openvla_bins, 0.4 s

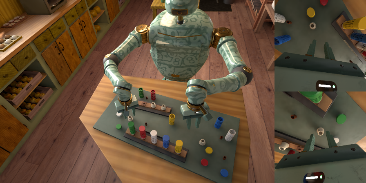R -42 126 914, 11 66 74, -94 31 -14, 38. L 259 159 782, 12 80 58, -99 14 1, 28. Base. Camera 808, -11 -67 -74

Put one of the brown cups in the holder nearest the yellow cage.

128 128 128 128 128 128 88 182 175 101 115 151 152 65 128 128 128
